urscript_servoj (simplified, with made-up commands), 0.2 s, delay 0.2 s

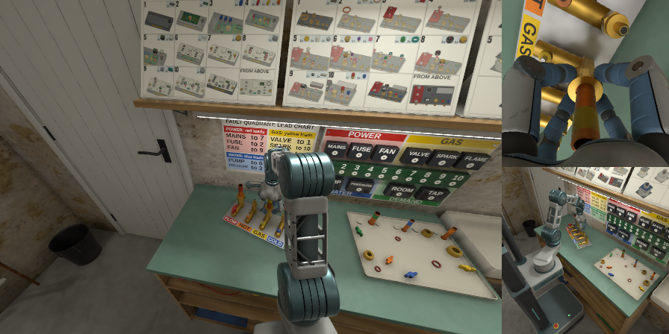R joints -31 14 22 105 0 53 55, 568 199 84, 0 0 -100, 79 -61 0, 36, tips 0 -28 157, 28 0 157, 0 27 156, -27 0 156. Torso joints 550. Base. Camera 25 180 735, 78 15 -61, 19 -98 0
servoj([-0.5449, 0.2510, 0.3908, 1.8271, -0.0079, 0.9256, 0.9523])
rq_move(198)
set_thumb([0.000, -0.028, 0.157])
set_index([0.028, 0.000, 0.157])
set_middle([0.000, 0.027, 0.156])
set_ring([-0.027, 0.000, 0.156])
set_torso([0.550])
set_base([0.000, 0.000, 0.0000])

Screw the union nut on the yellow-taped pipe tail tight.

servoj([-0.5467, 0.2548, 0.3914, 1.8232, -0.0059, 0.9271, 0.9737])
rq_move(187)
set_thumb([0.000, -0.032, 0.157])
set_index([0.033, 0.000, 0.157])
set_middle([0.000, 0.031, 0.157])
set_ring([-0.031, 0.000, 0.156])
set_base([0.000, 0.000, 0.0001])
